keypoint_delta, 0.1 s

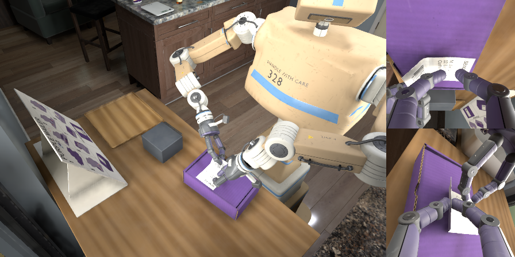R 98 732 575, 33 48 -82, -57 -59 -57, 0, tips 0 -7 145, 0 6 146. L 86 734 511, -41 87 29, -57 1 -82, 12, tips 0 15 146, 0 -14 146. Base. Camera 830, 0 71 71, 100 -1 0

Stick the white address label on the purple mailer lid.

R491493490514512516512517514t500507497i500490495 L498511502498501495503501502t500500500i500500500 B500500500
